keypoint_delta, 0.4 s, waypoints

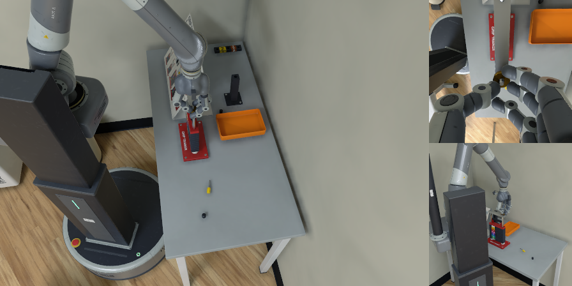R -53 920 746, -1 100 0, 99 1 13, 10, tips 0 -13 171, 30 10 177, 0 21 178, -30 -4 172. Base. Camera 1981, 2 84 55, 100 -3 0

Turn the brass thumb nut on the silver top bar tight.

R497504500511499506491499492t500518492i500488495m500482494r500499499 B500500500
